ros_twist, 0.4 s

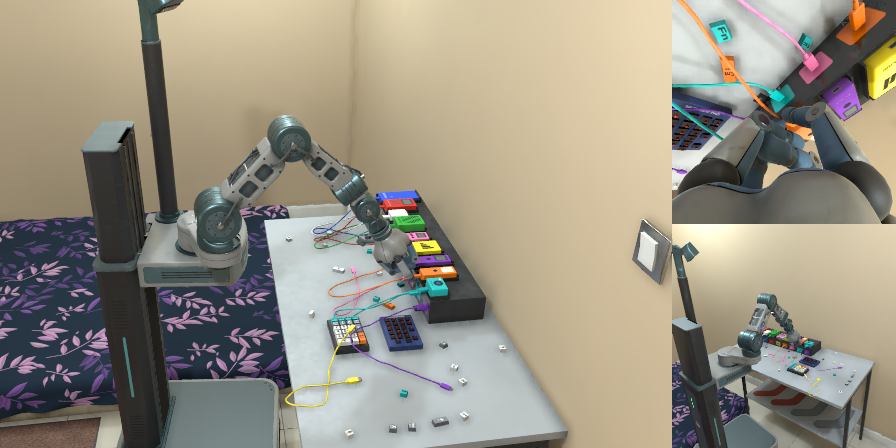R 639 -63 95, 52 6 -85, 85 9 52, 0, tips 0 21 128, 10 0 157, 0 -19 95, -10 0 157. Base. Camera 323 -1707 1115, 6 89 -46, 100 -5 2

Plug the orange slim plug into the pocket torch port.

twist: {linear: {x: -0.004, y: 0.000, z: 0.000}, angular: {x: 0.00, y: 0.00, z: 0.00}}
gripper: {position: 0.000}
thumb: {thumb_x: 0.000, thumb_y: 0.000, thumb_z: 0.000}
index: {index_x: -0.001, index_y: 0.000, index_z: 0.003}
middle: {middle_x: 0.000, middle_y: 0.000, middle_z: 0.000}
ring: {ring_x: 0.010, ring_y: 0.000, ring_z: -0.003}
cmd_vel: {linear: {x: 0.000, y: 0.000}, angular: {z: -0.002}}
